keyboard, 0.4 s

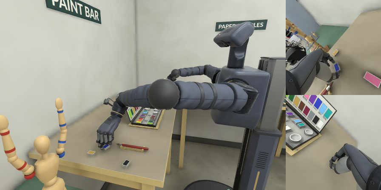R 145 367 1201, -5 100 0, -99 -5 9, 0, tips 14 38 123, 19 49 125, 6 44 68, -10 41 61, -21 40 55. L -172 411 597, -3 100 -4, 57 5 82, 20, tips 15 -22 125, 16 -71 126, 6 -43 74, -10 -40 66, -21 -39 59. Camera 433, 0 28 96, 100 1 0

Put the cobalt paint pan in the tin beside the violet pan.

L> f5 q1 x20 thumb 0 -4 0 index 0 7 0
